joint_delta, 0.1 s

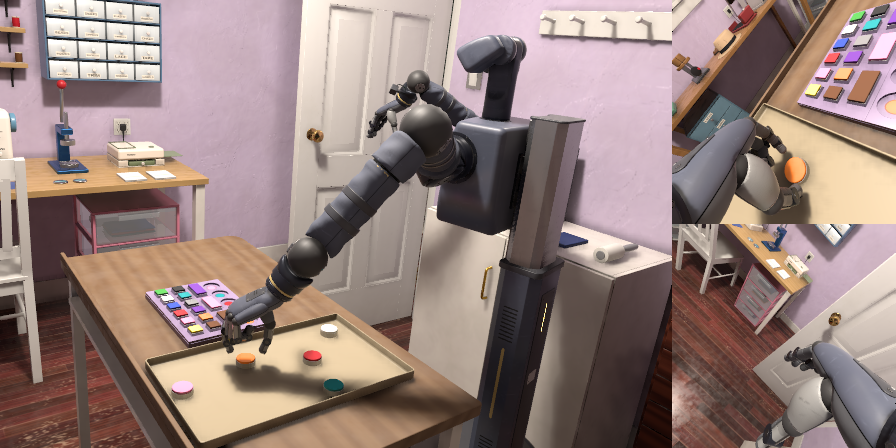R joints 84 44 -55 111 -117 102 -124, 540 -184 313, 0 0 -100, 100 0 0, 96, tips 15 -12 123, 21 106 124, 4 106 125, -13 107 122, -28 104 102. L joints 50 126 -112 93 11 4 107, 112 745 41, 0 0 -100, -66 -75 0, 30, tips 15 -16 124, 15 -78 125, 6 -44 74, -10 -40 66, -22 -39 59. Torso joints 663. Camera -648 1389 616, 63 -72 -30, -73 -67 8

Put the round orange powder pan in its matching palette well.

L508497494497499498498499t500500500i500500500r500500500l500500500
